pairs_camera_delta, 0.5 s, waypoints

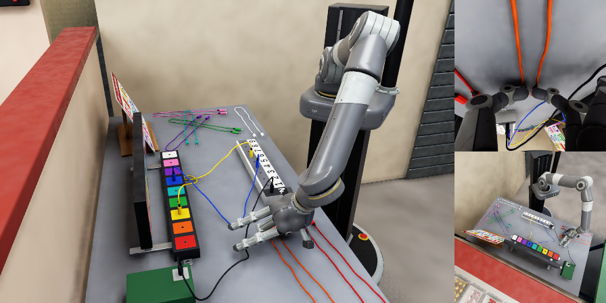R 133 234 1070, -29 58 76, -93 2 -38, 5, tips 0 -15 158, 30 124 157, 0 13 160, -30 124 158. Base. Camera 1535, -1 -88 -48

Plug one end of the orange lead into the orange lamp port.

position x=-11 y=-14 z=+26 rotation rx=-0.1 ry=+0.0 rz=+0.0 grip=+1 thumb thumb_x=+0 thumb_y=-1 thumb_z=+1 index index_x=+0 index_y=+0 index_z=+0 middle middle_x=+0 middle_y=+1 middle_z=+0 ring ring_x=+0 ring_y=+1 ring_z=+0
